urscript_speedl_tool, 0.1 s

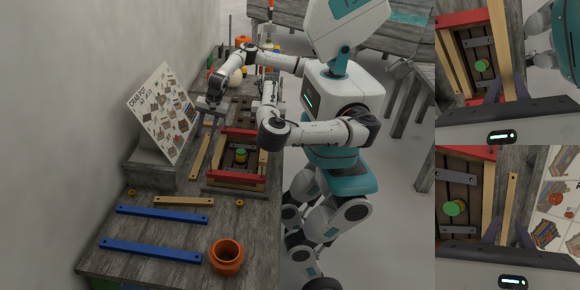R -57 755 1139, -20 98 4, -96 -21 18, 43. L 189 730 1057, 0 100 1, 98 0 -19, 31. Base. Camera 900, 0 58 81, 100 1 0

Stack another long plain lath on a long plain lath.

speedl(in_tool([0.000, 0.000, 0.000, 0.00, 0.00, 0.00]), a=5) # right
rq_move(169) # right
speedl(in_tool([0.001, 0.001, 0.006, 0.00, 0.00, 0.00]), a=5) # left
rq_move(221) # left
set_base([0.000, 0.000, 0.00])
